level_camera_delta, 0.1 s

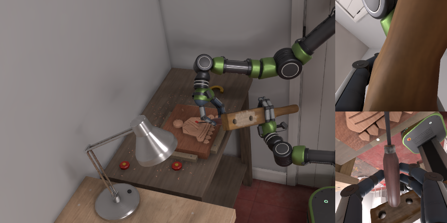R 21 1140 1313, 36 83 -43, 75 1 66, 22, tips 0 -18 144, 12 21 146, -12 20 146. L 208 1084 1337, -6 -70 71, -42 67 61, 0, tips 0 1 142, 12 -2 144, -12 -7 142. Base. Camera 1275, -10 63 77, 99 16 0

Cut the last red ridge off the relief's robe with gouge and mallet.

R500500502500500500485t500525489i500480492m500481493 L515486488499486514500t500482488i500516492m500506498 B500500500
